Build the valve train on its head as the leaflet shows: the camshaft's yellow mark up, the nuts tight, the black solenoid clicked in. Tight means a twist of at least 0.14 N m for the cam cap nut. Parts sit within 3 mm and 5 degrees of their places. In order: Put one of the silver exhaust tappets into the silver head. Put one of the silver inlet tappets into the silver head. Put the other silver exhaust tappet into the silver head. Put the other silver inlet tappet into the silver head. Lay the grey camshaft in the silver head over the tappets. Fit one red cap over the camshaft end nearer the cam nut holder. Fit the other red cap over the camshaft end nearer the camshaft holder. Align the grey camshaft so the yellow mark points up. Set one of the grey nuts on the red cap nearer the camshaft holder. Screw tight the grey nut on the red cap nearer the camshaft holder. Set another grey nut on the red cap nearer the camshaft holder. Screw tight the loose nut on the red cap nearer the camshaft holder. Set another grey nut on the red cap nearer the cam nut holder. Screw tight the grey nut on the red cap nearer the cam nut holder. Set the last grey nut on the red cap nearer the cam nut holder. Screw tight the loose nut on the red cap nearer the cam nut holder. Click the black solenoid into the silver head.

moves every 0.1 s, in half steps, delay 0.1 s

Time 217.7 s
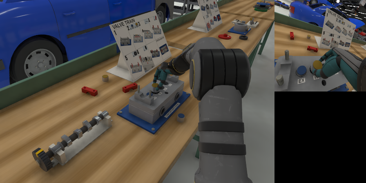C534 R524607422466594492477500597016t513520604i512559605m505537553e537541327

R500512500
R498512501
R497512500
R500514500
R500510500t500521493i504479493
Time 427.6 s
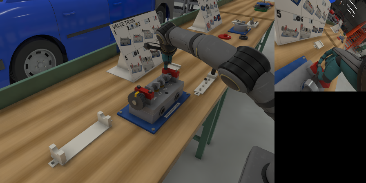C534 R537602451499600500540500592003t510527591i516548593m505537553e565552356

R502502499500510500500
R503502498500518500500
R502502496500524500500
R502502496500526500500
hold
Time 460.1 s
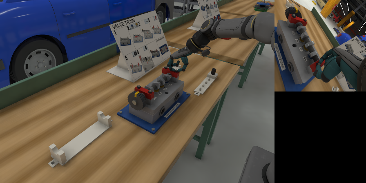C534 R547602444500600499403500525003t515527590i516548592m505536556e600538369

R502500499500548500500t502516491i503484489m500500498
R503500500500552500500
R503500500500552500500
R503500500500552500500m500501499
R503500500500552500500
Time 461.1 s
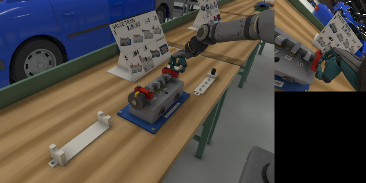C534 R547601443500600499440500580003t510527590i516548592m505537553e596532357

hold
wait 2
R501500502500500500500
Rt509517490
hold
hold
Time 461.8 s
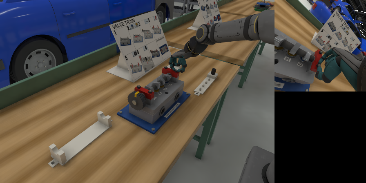C534 R547601443500600499442501582003t510527590i516548592m505537553e595531356

R500500500500500500500
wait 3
Ri503485490
Rt505508497i501492496
Rt500499500i501500500
Ri500501500
Rt500498500i500502500
Rt500497500i500503500
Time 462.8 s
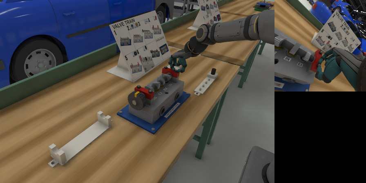C534 R547601443500600499442501581004t510527590i516549592m505537553e595531356

Rt500496500i500504500
Rt501495500i499507499m500499504
Rt503497500m500499506
Rt503499500m500499507
Rt503500500i499501500m500500505
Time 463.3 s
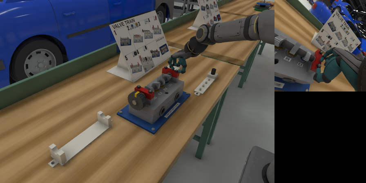C534 R547601443500600499442500582012t512521590i515556592m505536557e595531356

R501494502m500500504
R504488502500502500500
R504472502
R503456500
R501452502
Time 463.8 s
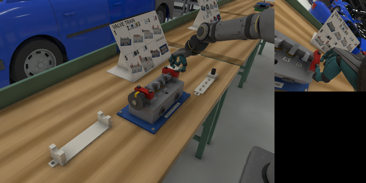C534 R547599443500600499443501582012t514522590i514557592m505536562e596531355

R501458502
R501472502
hold
hold
hold
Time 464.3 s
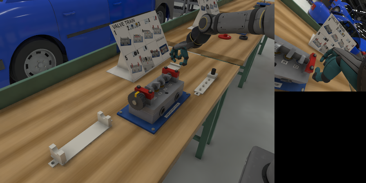C534 R548592443500600499443500582012t514522590i514557592m505536562e596530354

R500498500
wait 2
Rt500498504i499504505
Rt500489511i498514512
Rt500477513i498525512
Rt501473509i500526506
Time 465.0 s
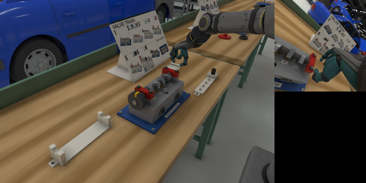C534 R548592443500600499443500582023t514516598i512566601m505536562e597530354

Rt500478503i501515501
Rt499488499i501508499
Rt498495499
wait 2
R509502506501504502500t500509501i500496501
R518504512501510504500t500512501i500490501
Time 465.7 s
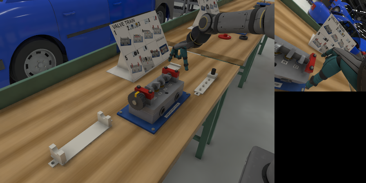C534 R548592443500600499443500582061t513489603i513589604m505536562e597530354

R539510524501520512500t500512501i500489501
R556514534502528516500t500512500i500487500
R572518542502536520500t500512500i500487500
R581520545502540523500t500504500i500495500
R585522547502542523500t500509500i500491500m500501499
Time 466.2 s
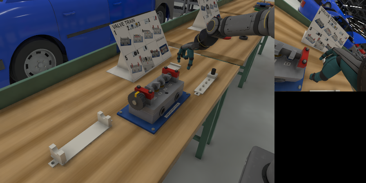C534 R557595449490600501458495590032t513508605i513570605m505536562e599530354

R587522549502544523500t500501500i500498500m500501500
R587524549502544523500t500503500i500495500
R587524549503544525500t500501500i500497500
R587524549503544525500t501513498i501486498m500500499
R587522549503544525500t500501500i500499500m500499500
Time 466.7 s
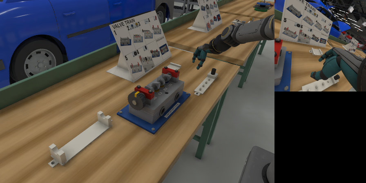C534 R574599459474596508488489599026t513512605i513564605m505537562e602530357

R585524547503544525500t500499500
R587522546503544525500t499496501m500500501
R587524546502544523500
R585522547502544523500i500501500
R584524548502544523500
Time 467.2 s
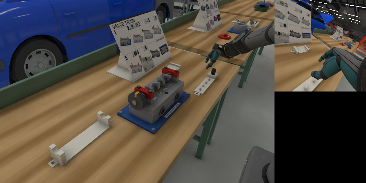C534 R591604469462591519521489597023t512514605i513564605m505537563e606532363

R584522548503544525500
R581522545503542525500
R575520542504542522500
R558518532502538520500
R542516524503534518500
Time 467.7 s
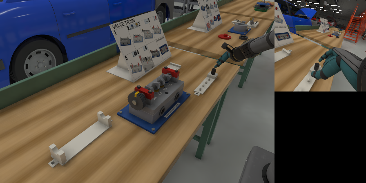C534 R607608479455583533550493586024t512514605i513564605m505537563e610537370

R531524522502530516500
R527534525502526513500
R516538523501520512500
R507534517501516509500
R499520508
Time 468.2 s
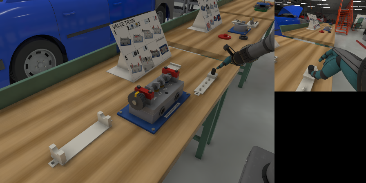C534 R613614484453578542566499575024t512514605i513564605m505537563e611541375

hold
hold
hold
hold
R495506503
R492514506
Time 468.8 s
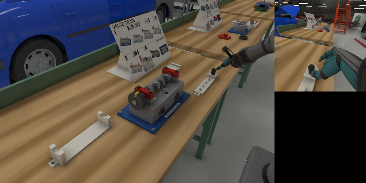C534 R613616485454577544568500573024t512514605i513564605m505537563e612542376

R485526513
R480534517
R478532518
R483526514
hold
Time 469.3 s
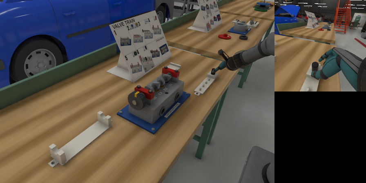C534 R610621488454577544568500573024t512514605i513564605m505537563e613545379

hold
R498502501
hold
hold
hold
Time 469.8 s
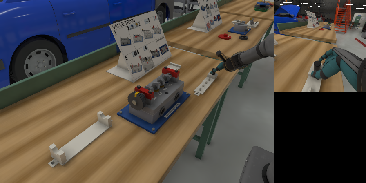C534 R609623488454577544568500573024t512514605i513564605m505537563e613547381

Rt500507499i500495500
Rt500513499i500489500
Rt500513500i500489500
Rt500502500i500497500
Rt501510497i501490497m500500498
R498500501t502520492i503479492m500500497
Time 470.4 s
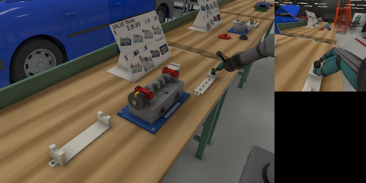C534 R609623488454577544568500573010t512524605i513556606m505537563e614547381

Rt503527488i504474488
Rm500500497
R500496500t503526489i505473488
R500486500m500500497
R499470498t505525489
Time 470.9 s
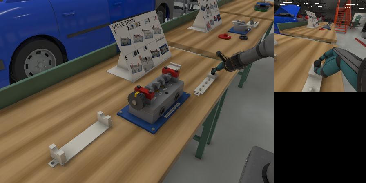C534 R609623488453577544568500573006t512527603i515554605m505537559e613547381

R493454497
R485440489m500500497
R474434477
R460424462499498498500
R447414450i505474488m500501498
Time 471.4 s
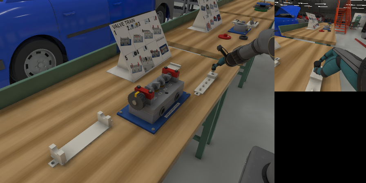C534 R607614487453577544568500573006t512526604i513554605m506537555e603544377

R435404441
R428400434500498500500
R422404428
R417412422498496501500
R412426418
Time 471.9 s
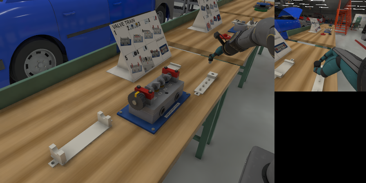C534 R594596475453577543567499574007t512526604i513554605m506538553e591535361

R408442416e451490400
R413460420500498500500e451498407
R422474428e457504420
R435486441e466508436
R446494452500498500500e473510448
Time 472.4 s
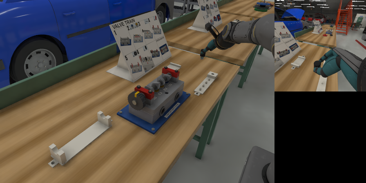C534 R577584458452577542566500575007t512526604i513554605m506538553e582533341

R447498454
R440502447499496498500
R425508433
R410514419
R403524409500498500500
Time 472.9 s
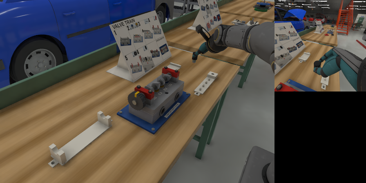C534 R565584447452577541565500576007t512526604i513554605m506538553e575536330

R399532407
R400540409500496500500
R403546409
R414552421498496501500
R433558437
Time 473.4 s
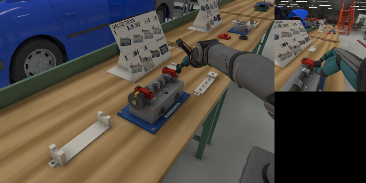C534 R545591429451577541563499577007t512526604i513554605m506538553e567547311

R455558458
R476548477
R490534490
hold
hold
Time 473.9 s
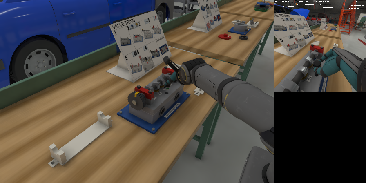C534 R536601419450577540563500578007t513526604i513554605m506538553e565554304

hold
hold
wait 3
R501502502
R501506502
R501510502501498502500
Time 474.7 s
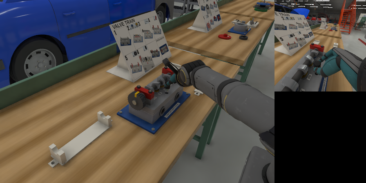C534 R536602419450577539562500578007t513526604i513554605m506538553e565554304

R501514502
R501514502
R501514502
R501514502
R501514502
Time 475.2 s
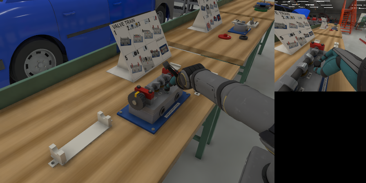C534 R536605419449577540562500579007t513526604i513554605m506538553e565554305

R501512502
hold
hold
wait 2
R500504500
R500510500
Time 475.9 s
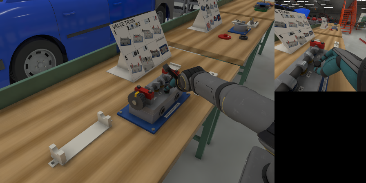C534 R536607419449577540562500579007t513526604i513554605m506538553e564554305

R500516500
R501520502
R501520502
R500522503
R500522503t501525489
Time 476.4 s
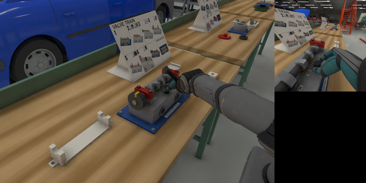C534 R536608419449576540562500579007t514527604i513554605m506538553e564554306

R498520501499502498500
Rt501526488
hold
R498516504
hold
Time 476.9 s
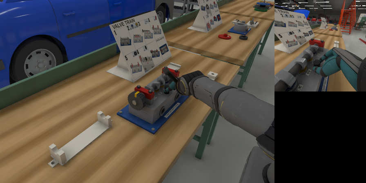C534 R536609419449576541562499578007t516527604i513554605m506538553e563555305

R498512504
R498504504
R498496504
R498490504
R500488503
hold
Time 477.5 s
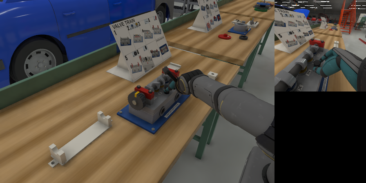C534 R536609419450576540562500578007t514527604i513554605m506538553e564555305

hold
hold
R501500502500500500500
Rt505526489
hold
